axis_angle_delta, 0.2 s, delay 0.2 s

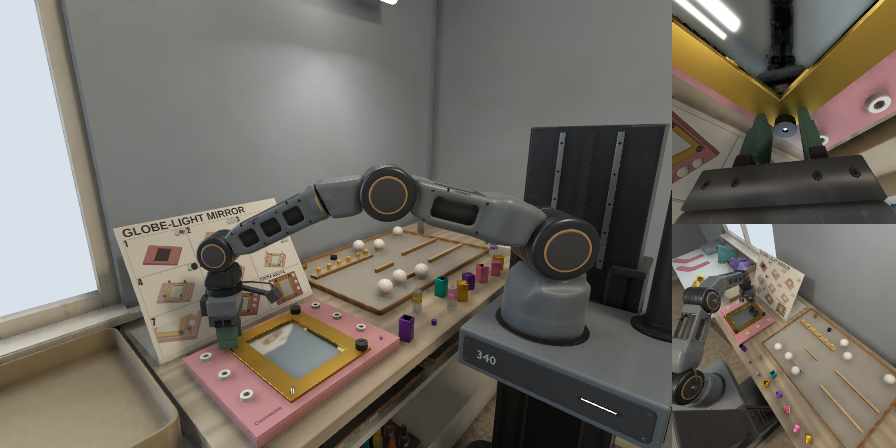R 481 -454 44, 1 1 -100, 60 80 1, 34. Base. Camera 766 180 450, -66 -70 -25, -72 69 -3

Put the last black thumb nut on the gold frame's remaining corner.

position: 0.0 0.0 5.0; gripper: 4.0
base: 0.0 0.0 0.0
